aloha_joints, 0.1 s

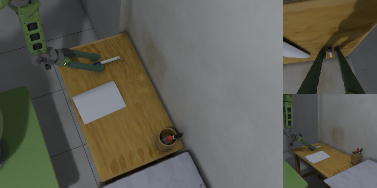R joints -39 104 80 37 -53 3, 629 258 515, 77 0 -64, -1 100 0, 42. Torso joints 61. Camera 386 -502 1796, 26 37 -89, 91 -40 10
[-0.686, 1.817, 1.396, 0.645, -0.930, 0.054, 0.30, 0.061]

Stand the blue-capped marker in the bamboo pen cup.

[-0.686, 1.820, 1.393, 0.645, -0.931, 0.054, 0.23, 0.061]
